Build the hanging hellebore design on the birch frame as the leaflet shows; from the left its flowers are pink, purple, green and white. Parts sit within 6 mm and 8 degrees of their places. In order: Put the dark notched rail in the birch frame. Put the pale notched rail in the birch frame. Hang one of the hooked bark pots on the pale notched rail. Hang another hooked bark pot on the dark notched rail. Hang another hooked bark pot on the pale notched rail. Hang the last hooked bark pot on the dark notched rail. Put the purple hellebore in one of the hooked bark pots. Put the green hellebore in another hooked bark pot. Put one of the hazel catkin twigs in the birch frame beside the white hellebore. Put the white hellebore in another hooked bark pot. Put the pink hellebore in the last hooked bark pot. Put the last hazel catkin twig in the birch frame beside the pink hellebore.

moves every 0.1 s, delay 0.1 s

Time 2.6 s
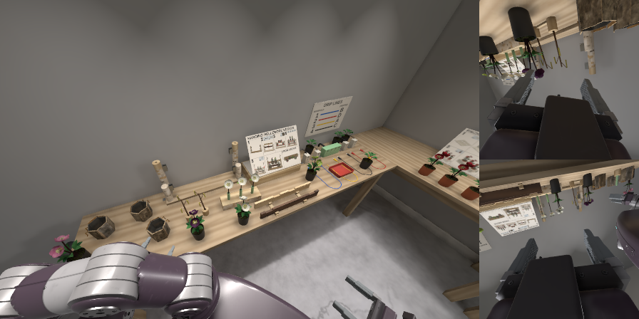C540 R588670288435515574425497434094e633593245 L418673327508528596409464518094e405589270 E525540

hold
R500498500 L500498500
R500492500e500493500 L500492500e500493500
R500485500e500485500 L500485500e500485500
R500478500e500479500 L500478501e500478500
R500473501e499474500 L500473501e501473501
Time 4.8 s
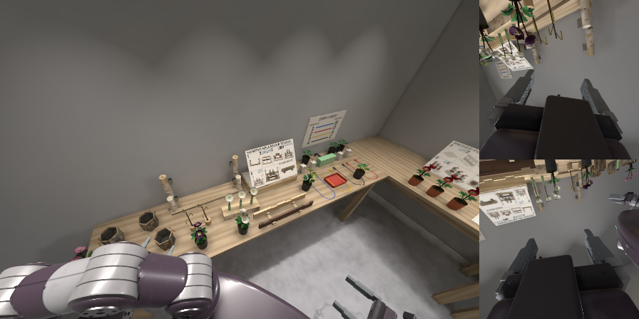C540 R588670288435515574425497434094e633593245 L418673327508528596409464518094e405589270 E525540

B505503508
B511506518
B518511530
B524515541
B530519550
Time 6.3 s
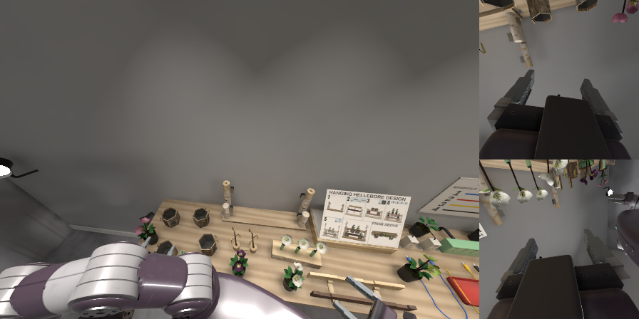C540 R588670288434515574425497434094e633593244 L418673327508528596409464518094e404589270 E525540

B538525565
B533521557
B528517548
B522513537
B516509526
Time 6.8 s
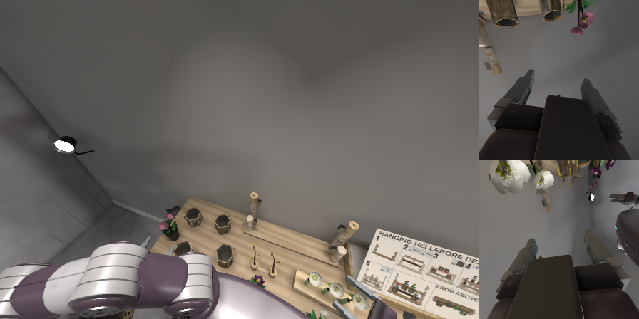C540 R588670287434515574425497434094e634593244 L418673327508529596409464518094e405588269 E525540

B509506515
hold
hold
hold
hold
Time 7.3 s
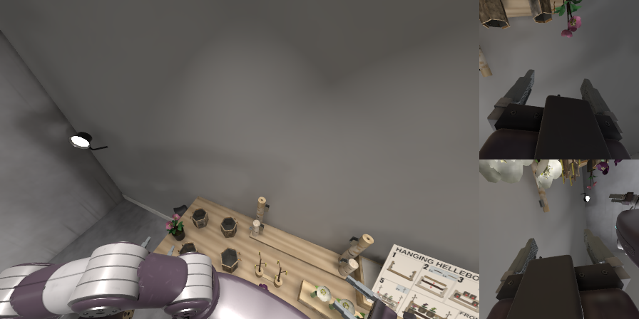C540 R589670287435515574425497434094e634593244 L418673327508528596409464518094e405589270 E525540

hold
hold
hold
hold
hold
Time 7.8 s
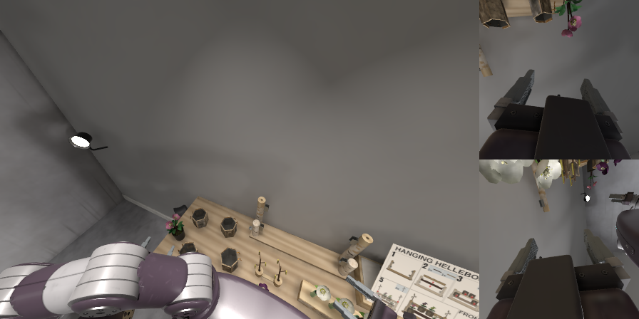C540 R588670288435515574425497434094e633593244 L418673327508528596409464518094e405588270 E525540

E493503
E471513
E441527
E416539
E410542
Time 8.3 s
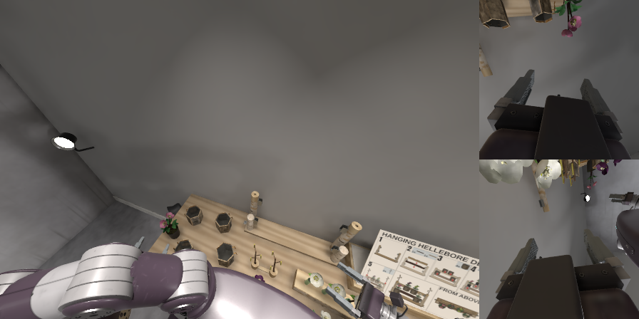C542 R583669296428515568431497427094e632592258 L410672320499528596407464510094e402588262 E520542

E427535
hold
hold
hold
hold
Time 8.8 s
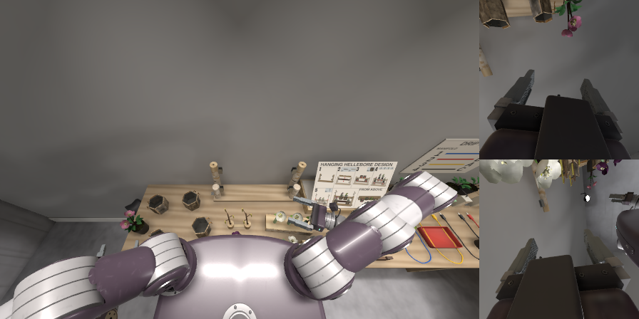C552 R557667322409515540460497409094e616590302 L386669287467528590409464478094e398585229 E501551

hold
hold
hold
R502498509504502494460 L505500511496503506460
R507497516508506488460 L510500522491506513460
R521500516512510483460 L513500529487510518460
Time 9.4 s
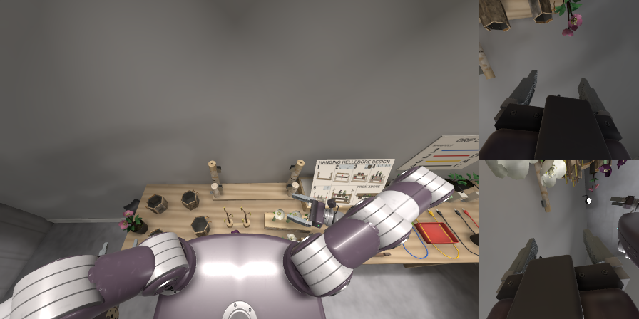C552 R557666325411518541458503409077e615588304 L387669289467530590411458481068e397585230 E500552

R537503509515512481482 L515499531485513521486
R548506499514513481500 L516498529484515523500
R553509491512513482500 L516498525484515524500
R553512487509513480500 L515498522485516524500
R551514487506514477500 L513499521485517523500
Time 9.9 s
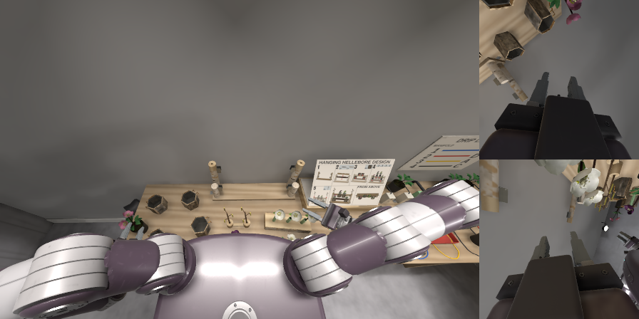C552 R579669325431532565447539425044e619581290 L394669303474543587435426517040e396578247 E500552

R546517486501514474500 L512499520486518523500
R543521484495513473500 L511499518486519522500
R541526482489510473500 L512498517487519522500
R538529481485507474500 L512498516488520522500
R535531480481503475500 L512498515488521521500
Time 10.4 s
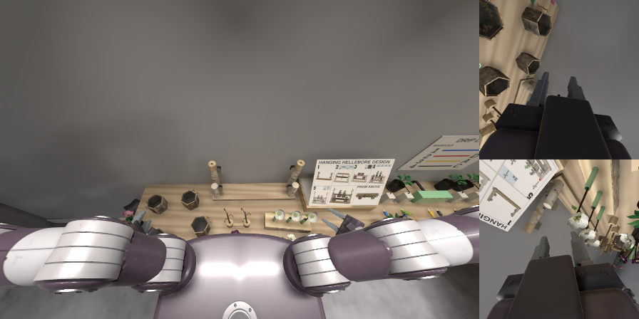C552 R603680317468560573455559432044e620577274 L401669313481555582480416551040e401570264 E500552

R533532479479501476500 L512498514488521520500
R530533478477499477500 L511498513489522520500
R529533477476497478500 L511498512489523520500
R527534476476496479500 L512498511490524520500
R527536475475495479500 L513498511490524519500
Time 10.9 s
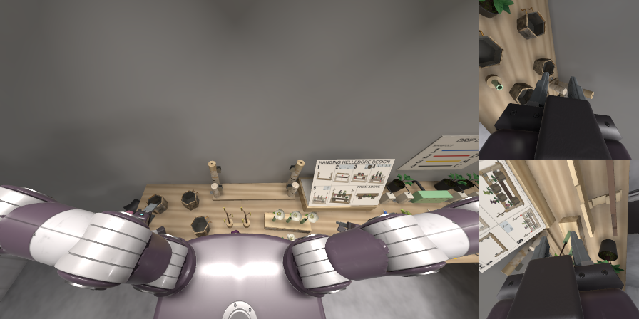C552 R620697306499589545478544413044e618575278 L407668320490566575534432565040e410562276 E500552

R527538473475493480500 L514497511491524518500
R526539473476493481500 L515497511492525517500
R524540474479493483500e498539515 L516497511492526517500
R522538475481494486500 L517497512492527517500
R518532479486496489500 L520496512493527516500e517489513
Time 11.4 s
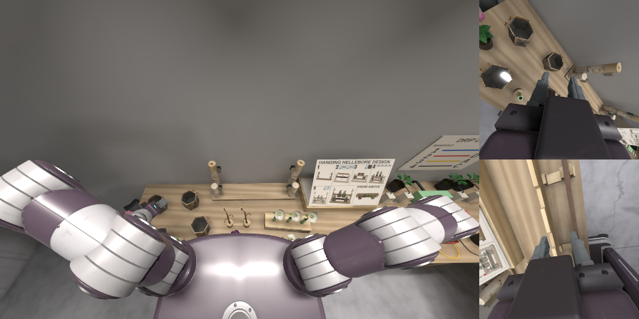C552 R634717292526596511499512401044e615590285 L415666326499575566579460547040e422555283 E500552

R512523486491498492500 L522496512494527515500e514489514
R505512492495499495500 L523497512495528514500e516490512
L524497513495528513500
R499500500 L527495514496528513500
L529495514496527512500
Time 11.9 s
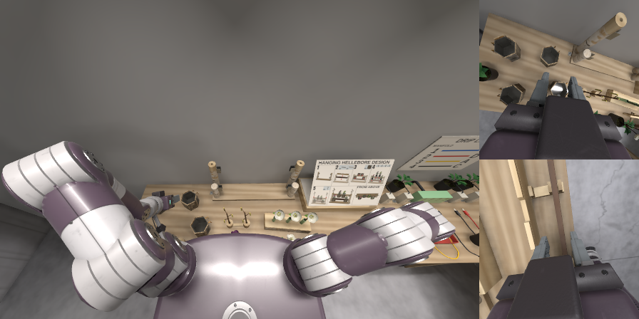C552 R638726287535594501502500400044e617603286 L427665333507583555599488504040e432551289 E500552

L527495512497522509500
L522496510498516506500
L513498506499509502500
hold
hold
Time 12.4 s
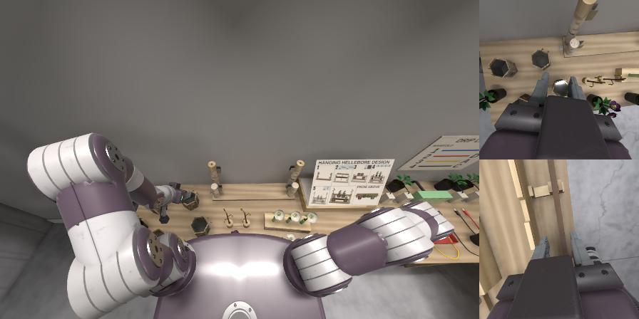C552 R638727287535594501502500400044e616603287 L439664338512587549597501475040e441548291 E500552

hold
hold
L499499499
hold
R499498499
hold
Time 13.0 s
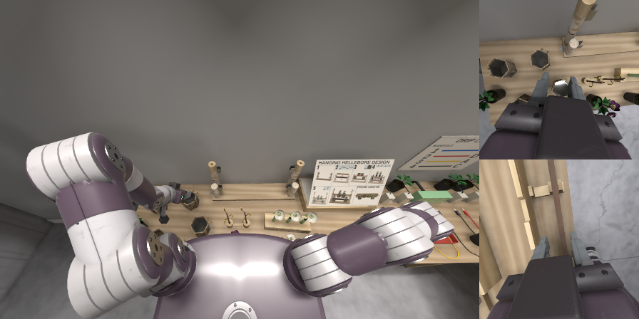C552 R638727287535594501502500400044e616603287 L439663338513586549597500475040e440548291 E500552

hold
hold
R502508499
R505517499501501501500
R506522499
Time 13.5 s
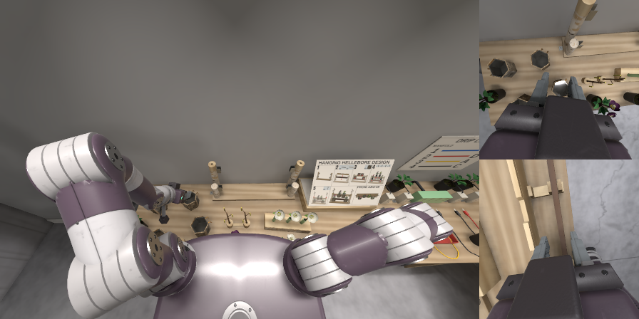C552 R639729287535594501502500400044e617604286 L439663338513586549597500475040e441548291 E500552

R507522499
R507521499
R507519500
R506517500
R503513500
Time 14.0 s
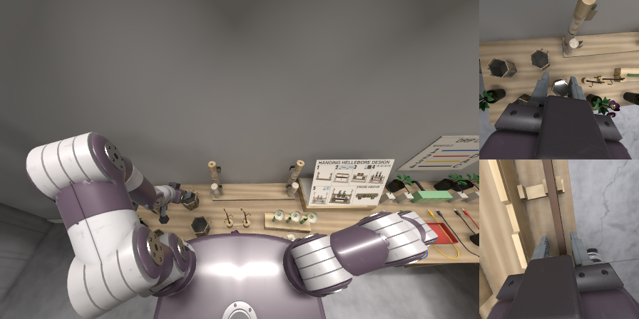C552 R643740287534594501501501400044e618616285 L439663338513586549597500475040e440548291 E500552

R502506500
hold
hold
R499499500500500500460
R499499500500500500460
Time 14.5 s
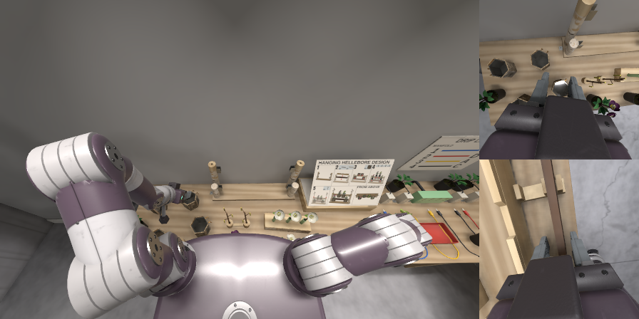C552 R644743287534594501501501400042e618620285 L439663338513586549597500475040e440548291 E500552

R499499500500500499473
hold
R499499501500500500500
hold
hold
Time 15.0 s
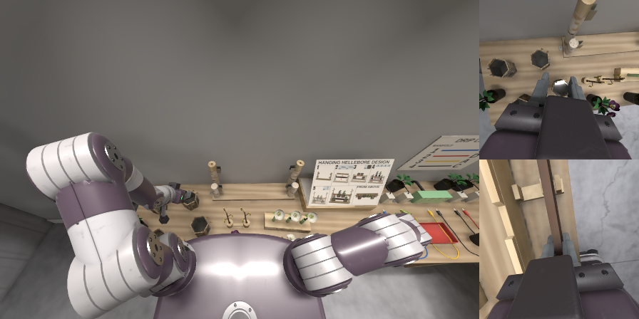C552 R644743287535594501501500400016e618620285 L439663338513586549597500475040e440548291 E500552

hold
R499491502
R499483502
R500478501
R500476502
R499467504
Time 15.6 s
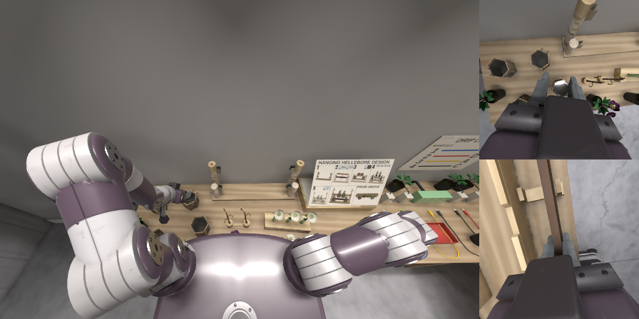C552 R643738287535594501501500400016e618614285 L438663338513586549597500475040e440548291 E500552

R499458507
R500451512501500499500
R500448517
R498447520502500499500
R497447522
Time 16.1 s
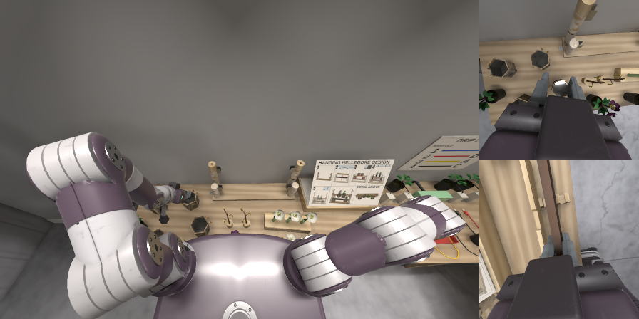C552 R644717292536593502501502400016e615594288 L438663338513586549597500475040e440548291 E500552

R496448522502499499500
R494449523503499499500
R492450524503500499500
R490450525503500499500
R487451526504499498500
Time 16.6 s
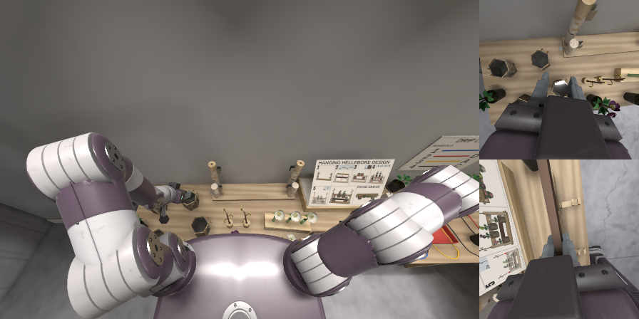C552 R641690304537593506502506400016e604569292 L439663338513586549597500475040e440548291 E500552

R484452527504499498500
R480454528504499499500
R476457529504499499500
R472461530504499499500
R468465531504499499500
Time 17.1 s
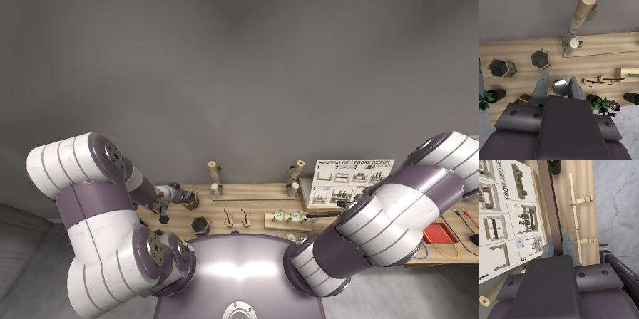C552 R633666318540591513503512401016e587550294 L439663338513586549597500475040e441548291 E500552

R464470532504499499500
R460476531503499500500
R456483530503499501500
R453489529503499501500e483495502 Le497499505
R451494527503499501500e471499506
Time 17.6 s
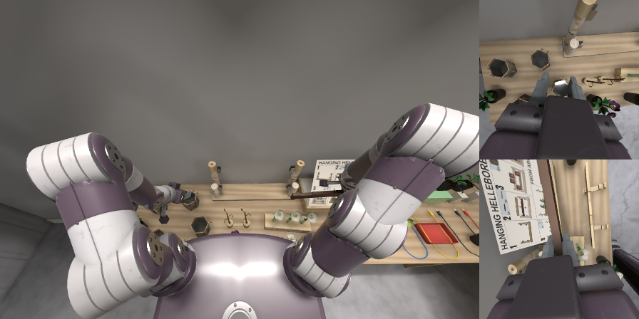C552 R613652334541589518504518402016e571539297 L439663338513586549597500475040e441548291 E500552

R449499526e473502509
R449504525501499502500e475505514
R450507524e477506519
R451512523501500503500e477509521
R451516523501500503500e477512523
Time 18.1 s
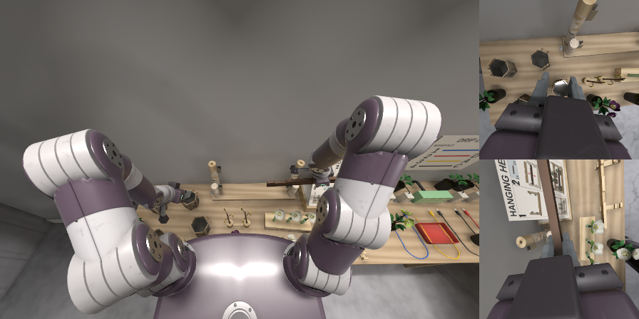C552 R588652348540589521504521402016e557539303 L439663338513586549597500475040e441547292 E500552

R452519522501499503500e476515524
R452522520501499503500e475518525
R453525518501500503500e474521526
R455528517500500503500e474524525
R457531517500499503500e474527525
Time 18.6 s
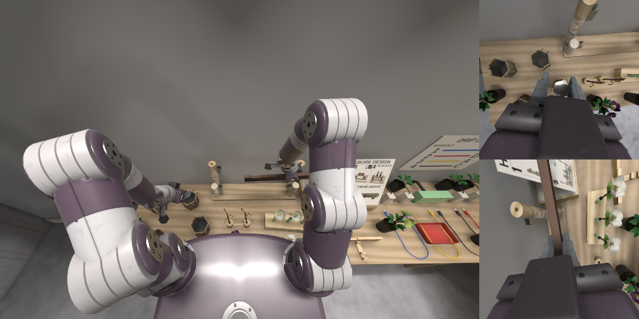C552 R563663359536591521502522402016e544548316 L439663338513586549597500475040e441547291 E500552

R458534516500499503500e473530523
R460536514501500503500e473533521
R461538512501500503500e473535519 Le498499503
R463539511
R464540511500499502500
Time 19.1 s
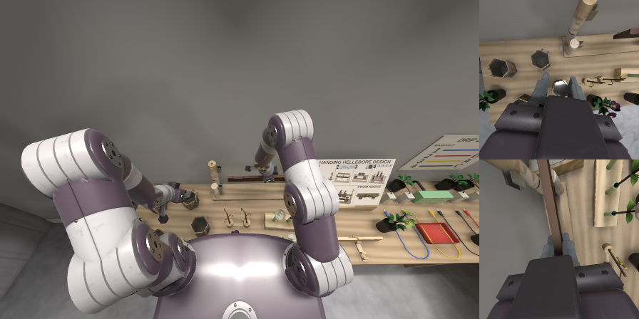C552 R542681367533592520501521402016e530564328 L439662338513586549597500475040e441546291 E500552

R468540511
R474537512501500502500
R483529512
R492520511
R497510507
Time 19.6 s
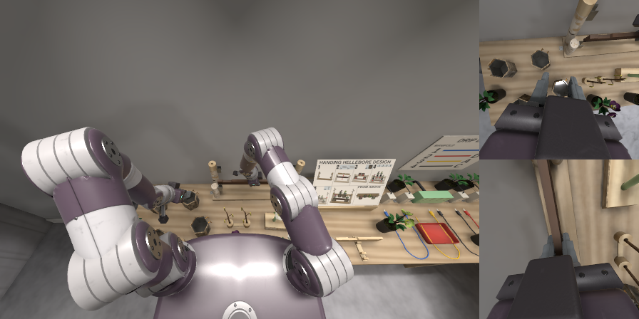C552 R527701373531593520501521402016e520584335 L439662338513586549597500475040e441546292 E500552

hold
hold
R501499499
hold
hold
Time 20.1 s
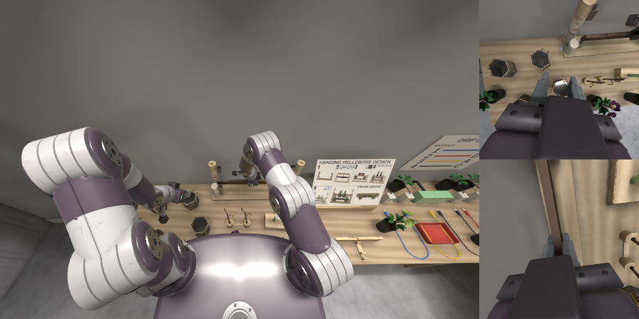C552 R526704376531593521501522402016e520587336 L439662338513586549597500475040e441546292 E500552

R501499499
hold
R502499498
hold
R501499499
hold
R501500499
R501502499
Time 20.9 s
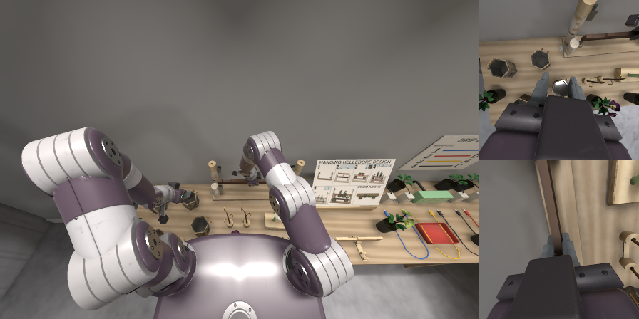C552 R527704376531593521501522402016e520587336 L439662338513586549597500475040e441546292 E500552

R501504499500500501500
R500504499
R500504498501500501500
R501504498
R501504498500500501500
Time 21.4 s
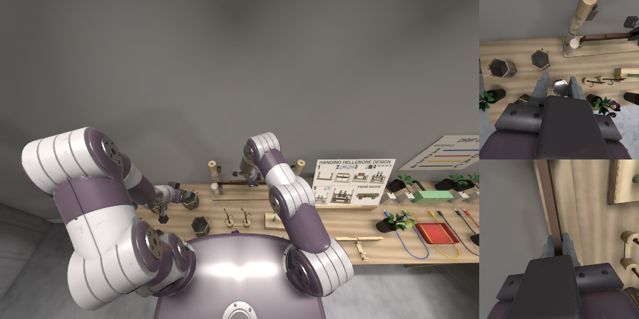C552 R527706375530593521501522402016e520589336 L439662338513586549597500475040e441546292 E500552

R501503497500501501500
R501503497500501501500
R502503498499501500500
R502504499499500500500
R503506500499500499500
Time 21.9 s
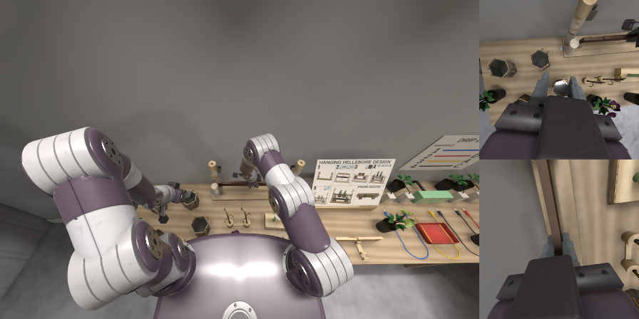C552 R527708375530593521500522402016e520590337 L439662338513586549597500475040e441546292 E500552

R503507499499500498500
R503508499499499499500
R503508498
R503508498498498499500
hold
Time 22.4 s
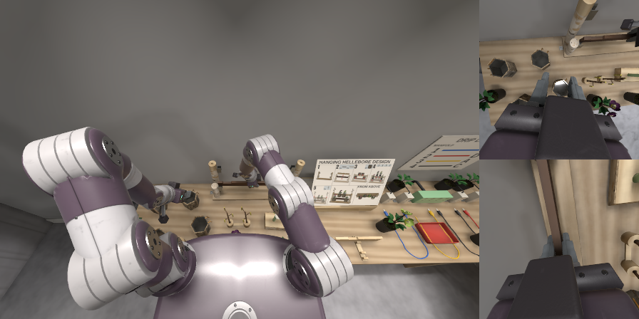C552 R527708376531593520500521402016e520591338 L439662338513586549597500475040e441546293 E500552

R503507497497499499500
R503507497
R503507498497499499500
R502508498497499500500
R502508498497499500500
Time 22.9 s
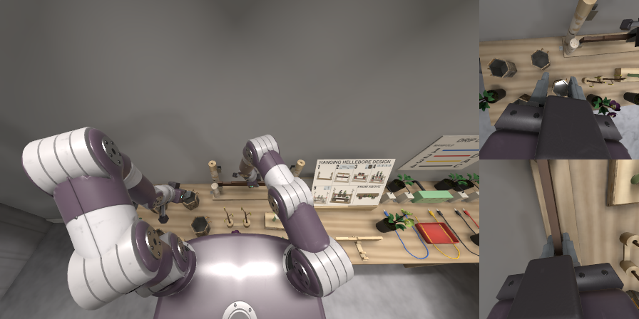C552 R527709376532593518501519402017e520592338 L439662338513586549597500475040e441546293 E500552

R503507498497498499500
R503507498497499499500
R503507498497499499500
R503507498497499500500
R503507499497499500500
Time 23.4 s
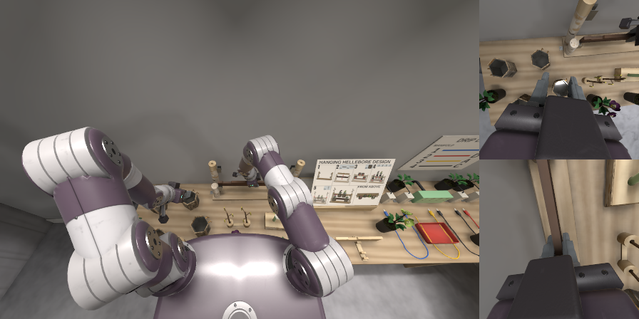C552 R527709376532594515501515401016e520593339 L439662338513586549597500475040e441546293 E500552

R503507499497499499500
hold
R502507498
R502507498499499500500
hold
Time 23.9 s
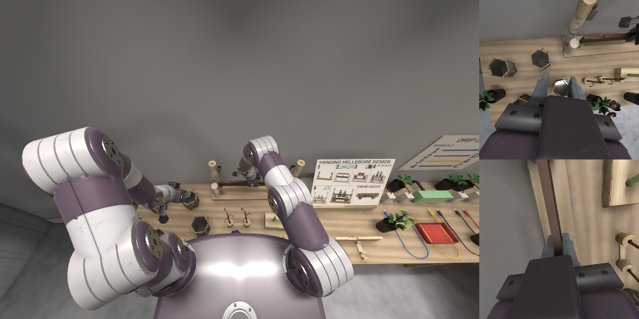C552 R527709376533594512501513401016e520594339 L439662338513586549597500475040e441546293 E500552

hold
R504504498500499500500
R505501498502499501500
R506499499503499501500
R505497500504500501500
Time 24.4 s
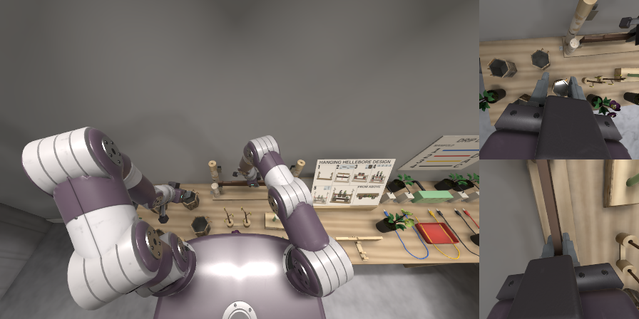C552 R528709375532594513501514401016e521593338 L439662338513586549597500475040e441546292 E500552

R504495499504500501500
R503495498504500501500
R503496498
hold
hold
